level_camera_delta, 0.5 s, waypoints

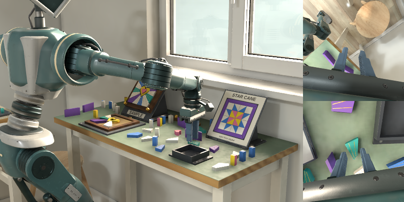R 148 540 1561, 0 100 -1, -60 -1 -80, 32. L -494 417 2097, 0 100 -1, 18 1 98, 28. Base. Camera 572, 0 25 97, 100 2 0

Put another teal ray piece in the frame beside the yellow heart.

R500514500 L500500500 B500500500
